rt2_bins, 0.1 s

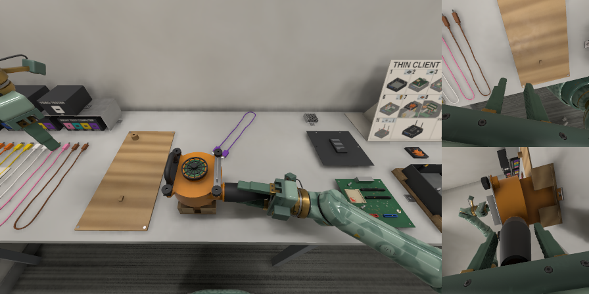R 373 -53 901, 19 98 -2, -2 -1 -100, 62. L 440 396 1022, 0 -1 -100, -48 -88 1, 30. Base. Head 0 48. Camera 178 0 1292, 67 0 -74, 0 -100 0

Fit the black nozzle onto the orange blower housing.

0 128 128 128 128 128 128 112 128 128 128 128 128 128 184 128 128 128 128 128
